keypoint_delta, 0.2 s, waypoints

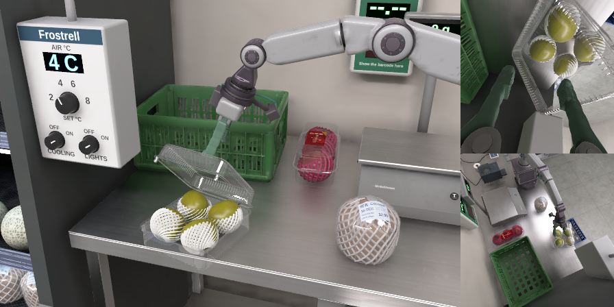R -35 396 910, -37 92 15, -25 6 -97, 67. Camera 598, 0 42 91, 100 1 0

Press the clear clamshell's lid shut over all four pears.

R489528482499499517475490481
